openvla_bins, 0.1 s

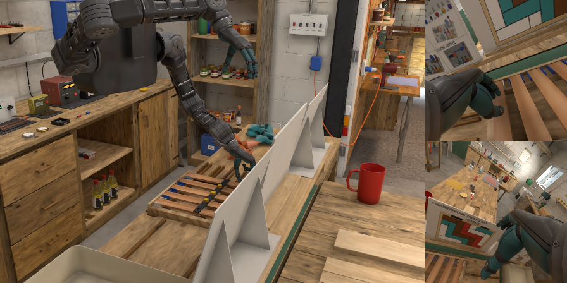R 86 -224 1374, -2 93 35, 77 24 -59, 96, tips 15 -12 123, 21 106 124, 4 106 125, -13 107 122. L 134 155 1774, 1 99 17, -98 -3 21, 25, tips 15 -27 124, 24 -66 126, 6 -67 126, -10 -40 66. Base. Camera 866, 2 -93 -35

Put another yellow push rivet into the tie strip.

128 128 128 128 128 128 255 128 128 128 128 128 128 128 128 128 128 128 128 135 127 130 127 114 122 66 128 128 128 128 128 128 128 128 128 128 128 128 128 128 128
